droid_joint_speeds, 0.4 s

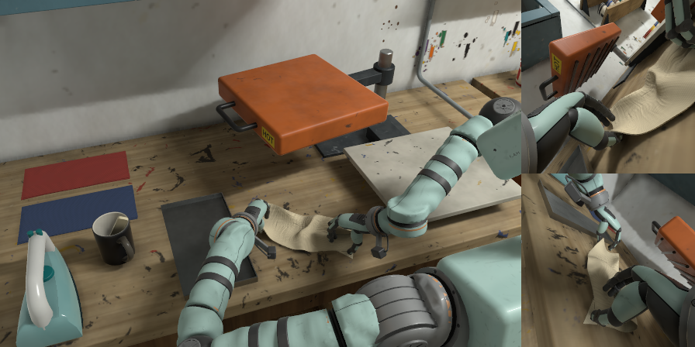R joints 114 20 -98 113 -164 80 -96, 418 139 18, 16 10 -98, 85 49 19, 36, tips 13 15 105, 18 63 105, 3 64 106. L joints 21 73 -16 112 87 -27 -3, 542 288 22, 40 -29 -87, -71 50 -50, 20, tips 13 -23 104, 18 -56 105, 4 -56 105. Torso joints 183. Camera -271 556 832, 75 -24 -61, -32 -95 -1

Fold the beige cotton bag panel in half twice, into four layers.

[0.00, 0.00, 0.00, 0.00, 0.00, 0.00, 0.00, 0.52, 0.000, 0.000, 0.000, 0.000, 0.000, 0.000, 0.000, 0.000, 0.000, -0.10, 0.05, 0.05, 0.04, 0.05, 0.05, -0.06, 0.75, 0.000, 0.000, 0.000, 0.000, 0.000, 0.000, 0.000, 0.000, 0.000, 0.000]
